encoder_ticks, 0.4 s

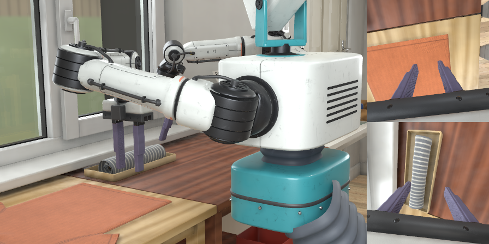R joints 111 38 -109 80 -86 71 -49, 629 -237 136, 36 1 -93, -93 -2 -36, 85. L joints 105 19 -98 89 104 -87 -20, 465 47 106, -1 0 -100, -100 -2 1, 50. Torso joints 217. Base. Camera -449 1046 448, 59 -79 -17, -80 -59 -2
3312,2475,803,2958,1072,2851,1485,85,3239,2259,935,3058,3237,1056,1821,50,217,0,0,2048

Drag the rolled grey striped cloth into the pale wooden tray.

done
